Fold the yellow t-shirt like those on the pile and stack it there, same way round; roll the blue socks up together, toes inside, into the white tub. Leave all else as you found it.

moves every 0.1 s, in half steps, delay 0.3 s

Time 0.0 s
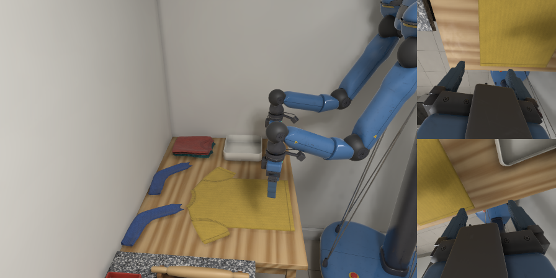C529 R569698589500600500528500596094e646651607 L552691495500600500528500596094e626658508

hold
B501502501
B505506503
B511512506
B516519508
B521525511
B524530513
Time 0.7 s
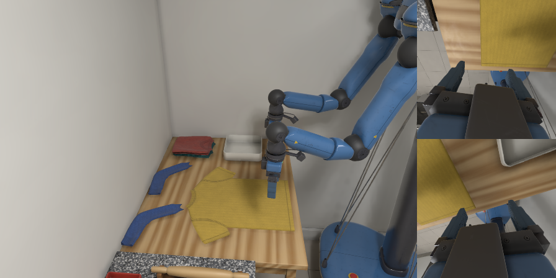C529 R567698587500600500528500596094e644651606 L551691493499600500528501596094e625658507

B527533515
B530536516
B532538517
B532539518
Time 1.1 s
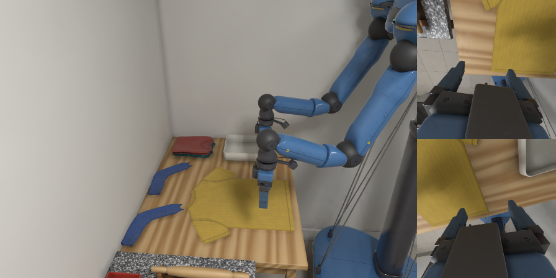C529 R553698573500600500524500597094e632651596 L540691479500600500524500597094e616658497

B531539518
B531538517
B530537516
B528534516
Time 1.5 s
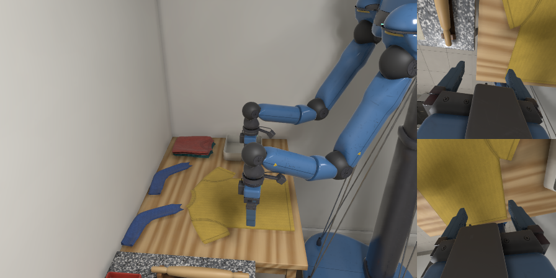C529 R534698553500600500519500598094e612651580 L527691457500600500519500598094e601658480

B524530514
B520525511
B516519509
B512513507
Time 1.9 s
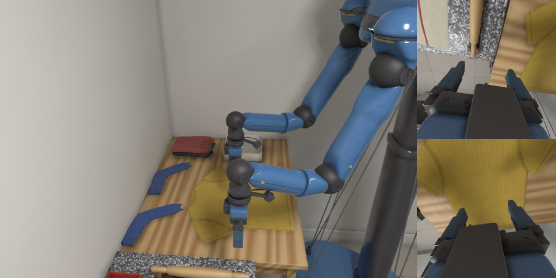C529 R518698532500600500514500599094e593651563 L515691437500600500514500599094e588658463

B507508504
hold
hold
hold
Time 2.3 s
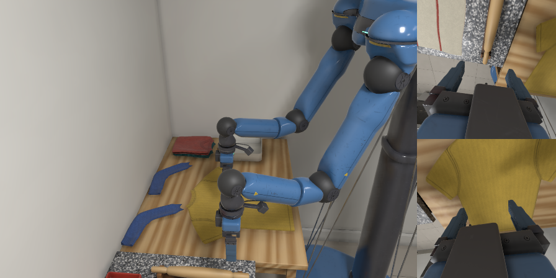C529 R510698522500600500511500599094e584651554 L509692426500600500511500599094e581658453

L502498501
hold
hold
hold
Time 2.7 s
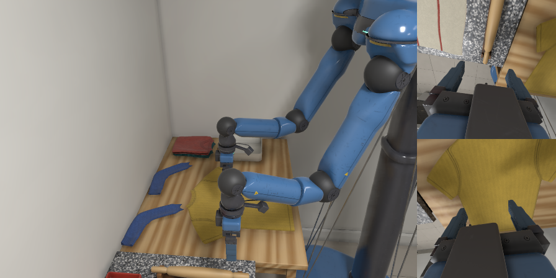C529 R510698522500600500511500599094e583651553 L510691427500600500511500599094e581658452

hold
hold
E499500
E486500
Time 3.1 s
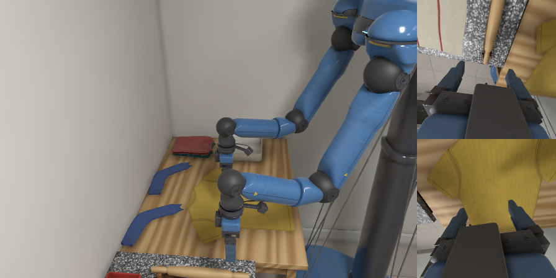C529 R510698522500600500511500599094e583651553 L509691426500600500511500599094e581658452

E459500
E426500
E401500
E394500
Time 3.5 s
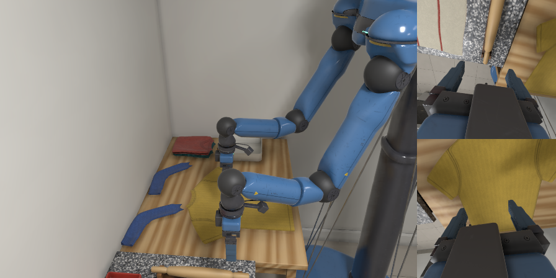C529 R510698522500600500511500599094e583651553 L510691426500600500511500599094e581658452

E406499
E435499
hold
hold
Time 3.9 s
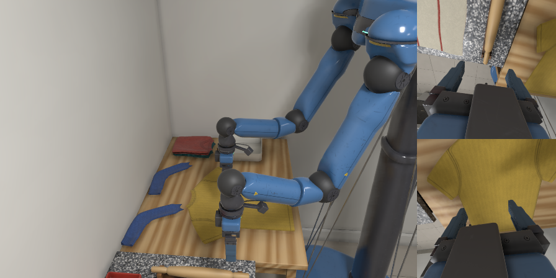C529 R510698522500600500511500599094e583651553 L510691426500600500511500599094e581658452

hold
hold
hold
hold
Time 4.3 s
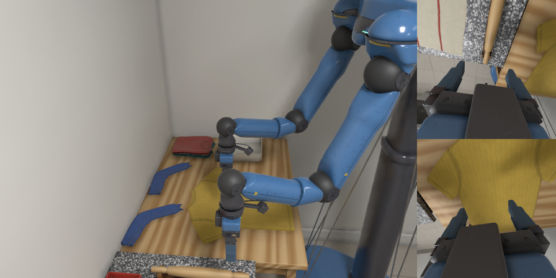C529 R510698522500600500511500599094e583651553 L510691426500600500511500599094e581658452

R515508492500500500495 L484504540500500500492
R529516485500500500489 L466510578500500500483
R538522482500500498500 L463514588
R544524479500500498484 L465516586500500500475
R550528477500500498500 L468518578
R553530472500500498494 L471520569502500500490
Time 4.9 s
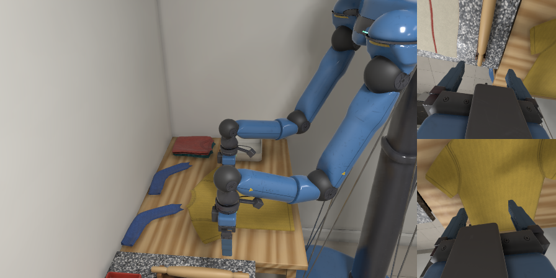C529 R513700520500600500511500599094e585653553 L506692435500600500511500599094e579658455

R557532470 L474522561
R559534469500500498495 L480524554500502500497
R561534469 L483528550
R563534467498500498494 L485530544502500502497
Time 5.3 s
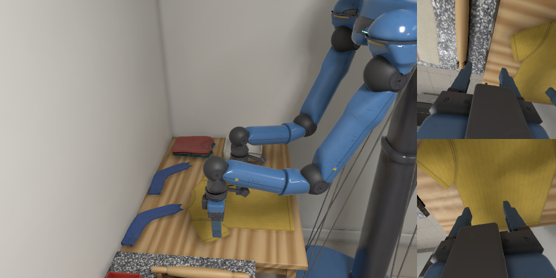C529 R524706515502600500511500599072e593656553 L499697452500600500511500599061e576656461

R565536467500500496500 L484532542
R563536469500500496495 L486534540
R561534469 L486538536500500500500
R561534469500500498495 L488544536500500500495
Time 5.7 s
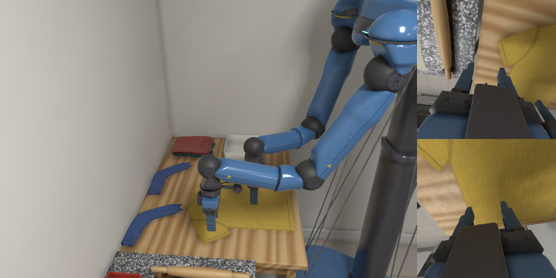C529 R537714508503600500511500599061e602660553 L494703464500600500512500599055e573655465

R557532470 L490546533
R553532472498500496494 L491548529500500500497
R550528475 L492550523
R546526477500500498495 L494552519
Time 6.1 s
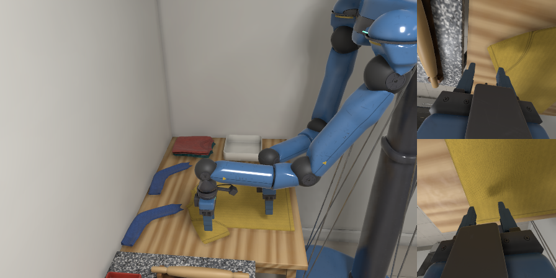C529 R551722500505600500511500599051e608662554 L491712472500600500512500599050e571654468

R540522480 L496556515
R532518482 L497554510
R517510492 L498532504
R506502497 L500508502500500502497
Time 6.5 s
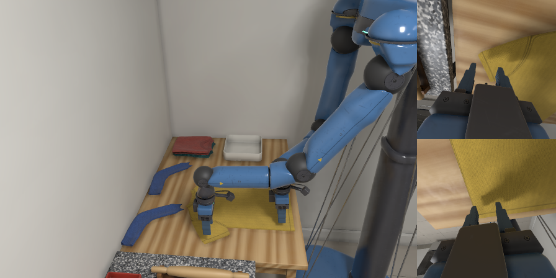C529 R563729495506600499511500599040e612663554 L489723478501600500512500599047e568652470

hold
R500498500
hold
hold
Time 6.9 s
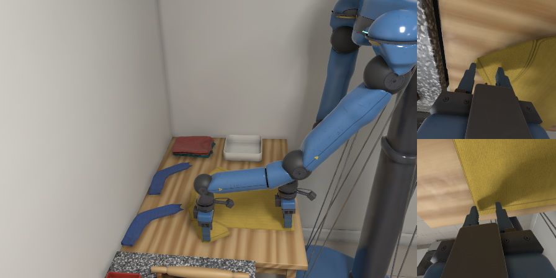C529 R567731492507600499511500599040e614663554 L489731479500600500512500599047e565650471

hold
hold
hold
hold
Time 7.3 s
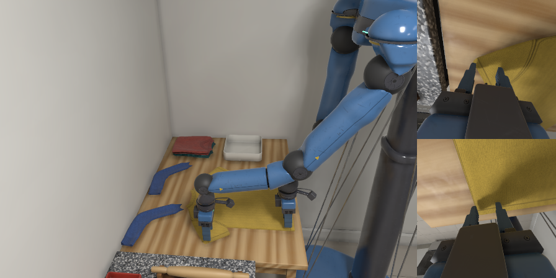C529 R567731492507600499511500599040e614663554 L489731479500600500512500599047e566650471

L500500500
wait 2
R500506500 L500506500
R500512500 L500512500
R502516500 L500516500
R502516500 L500516502
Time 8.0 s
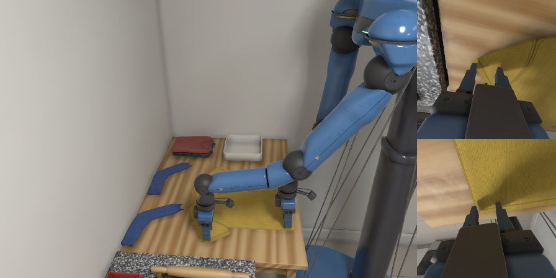C529 R567731492507600499511500599040e614663554 L489731479500600500512500599044e566650471

R502516500 L500514502
R500512500 L498512500
R500506500 L500508500
hold
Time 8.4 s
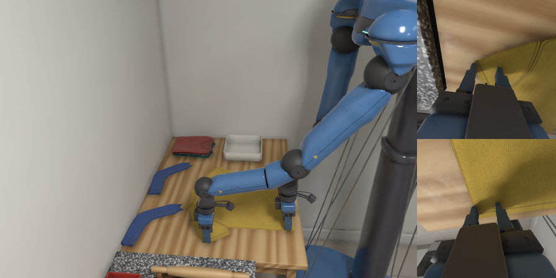C529 R567735492507600499511500599040e613663553 L489735479500600500512500599044e564649471

hold
hold
R500504504500502498493 L500504502500500500494
R501504506500500498490 L501504506500500500490
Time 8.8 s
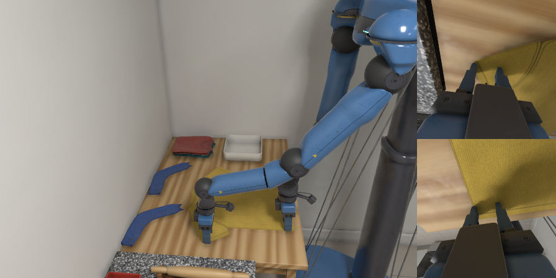C529 R567735492506600499511500599040e613663553 L489735479500600500512500599044e563648471

R503504508500500498490 L501504508500500500490
R503504510500500500490 L503504508500500498490
R501504512 L503504508500500498490
R501504510500500498490 L503504510502500500490
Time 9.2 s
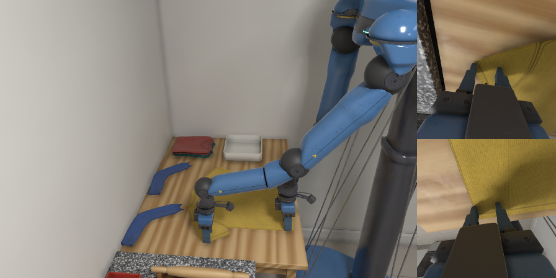C529 R567735492507600499511500599040e613663553 L489735480499600500512500599039e563648471

R501504510500500498490 L503504508500500500490
R503504508500500500490 L503504508500500500490
R503504510500500500490 L503504508500500500495
R503504510500500498495 L503504510500500500493
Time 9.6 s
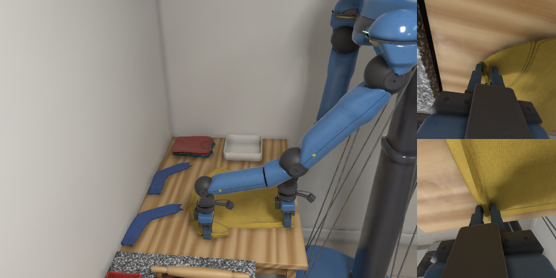C529 R567735494507600499511500599020e614663555 L489735482500600500512500599018e563648472

R501504510500500498495 L503504510
R501504510 L503504508
hold
hold
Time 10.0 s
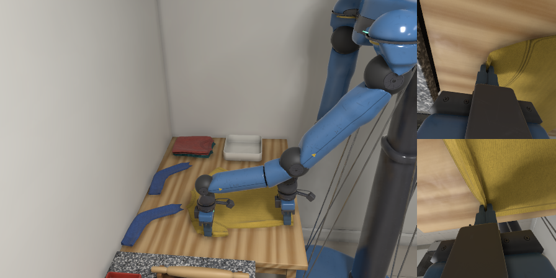C529 R568735496507600499512500599004e615664556 L489735484500600500512500599005e563648473

hold
R502498504498500500500 L502486502
R502492504494500501500 L502470504
R500490504492502499500 L501462508500500502500
R500488502490502501500 L501460510500500504500
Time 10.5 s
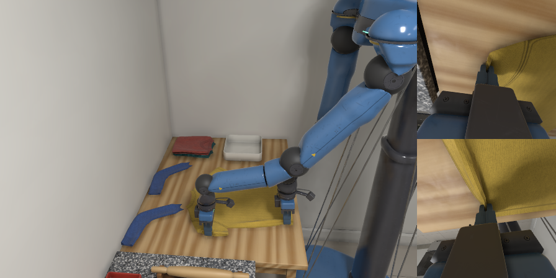C529 R567735496507600499511501599004e615664557 L489735484500600500512500599005e563648473

R500486504490500503500 L503460514500500504500
R503486506490500503500 L502458518498500504500
R501486506488500503500 L503458526497500506500
R501488510488500505500 L503458532497500508500
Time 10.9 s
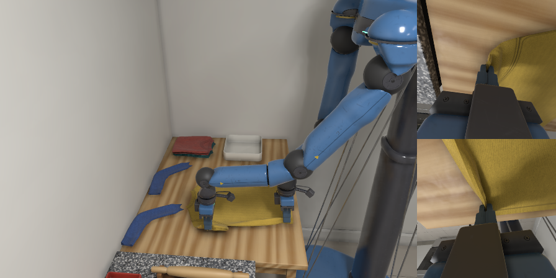C529 R567733497506600493512506599004e618665560 L490728486498600500512500599005e568652473

R501490512488502505500 L506462536495500509500
R503490512488502503500 L504466538495500509500
R501492512488500503500 L504472542495498509500
R501492512487500505500 L505476544495498511500
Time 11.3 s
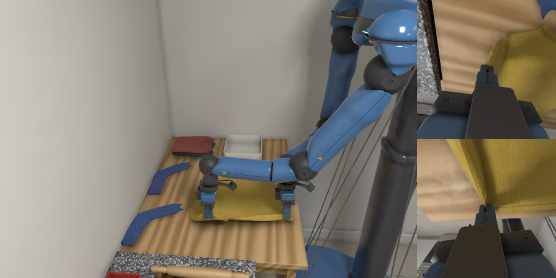C529 R568730499503599485512515598004e622666565 L490718491493600498512502599005e572654475

R501494512488500505500 L505480548495500511500
R501494514488500505500 L506482554493500509500
R501494514488500505500 L506486556493498509500
R503498514488500503500 L506490556493498511500
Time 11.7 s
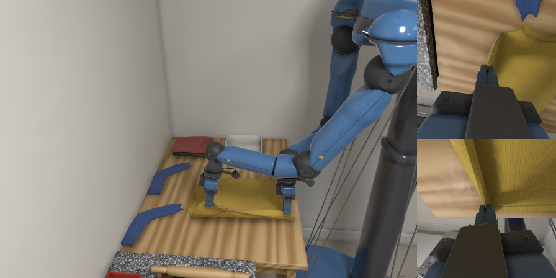C529 R568728501500597475512525596004e627666570 L491712501486599494510507599005e576655479

R503500514488500503500 L506500556493498511500
R501500514488500503500 L506510556495498509500
R501502514488500501500 L506520558495500509500
R501506512490500501500 L506526556493500509500
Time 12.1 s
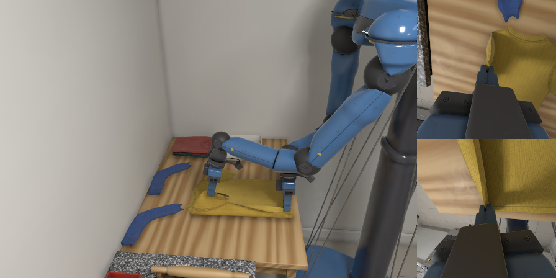C529 R569727504496594467511534594004e632666575 L493709513478597489509513599005e577655484

R501506512490500501500 L507528549493498509500
R501506510490500501500 L507528544495498507500
R501506508492500501500 L504528538497498506500
R501506508494500501500 L503530532497498506500
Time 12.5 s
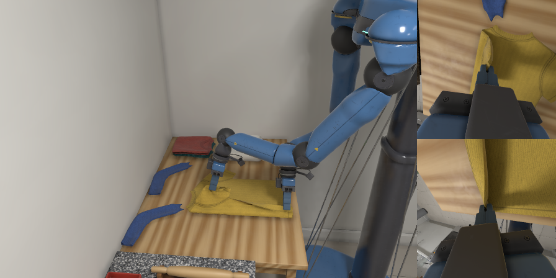C529 R569728507495591459510542590004e637666578 L494713525472595484507519598005e577653491

R503508506494500501500 L503530526
R500508504494500501500 L503530524498500504500
R500506504494500501500 L502532522496500504500
R500508504494500501500 L504536518
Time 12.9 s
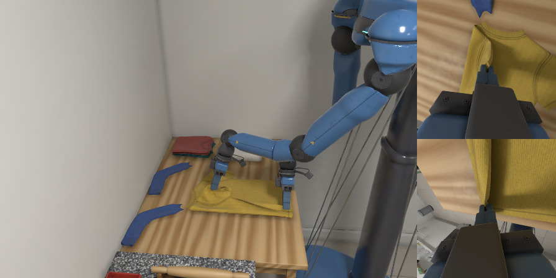C529 R569729509494588453510547587004e639666579 L495719534467592479504523597005e576650498

R500508502 L502536516498498502500
R502508502496500500500 L501534510
L500520504500500502500
R500502500
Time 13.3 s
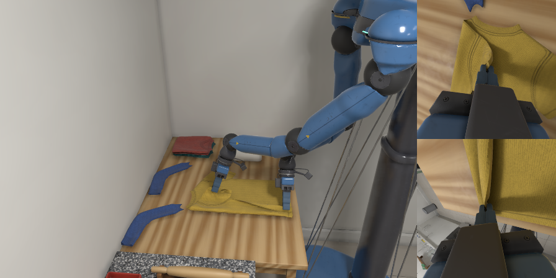C529 R569731510494586449510552585004e641665579 L496727539465591477503525597005e573645503

hold
hold
hold
R500500504 L499500494
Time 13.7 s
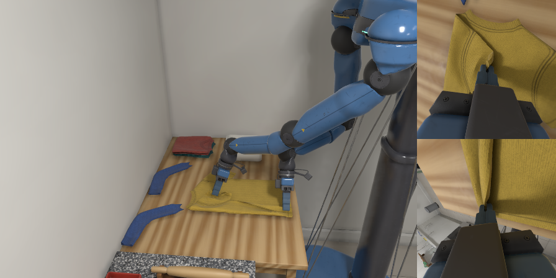C529 R569732511494585447510553584004e641665579 L496732540464590477502526597005e570641507

R501500508 L499500486
R503500508 L499500486
R503498508500500500509 L499498492500500500510
R501498510504500500500 L500498498
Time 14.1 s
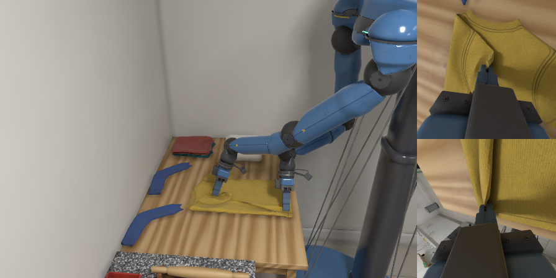C529 R569732511494585447510553584004e642665579 L496732540464590477502526597005e570642506

R501498512510500499523 L500498504504502500525
R501496512518500498500 L501496510506502499500
R501494512524500497521 L501494514508502499526
R501492514530500497500 L502494520510504499500
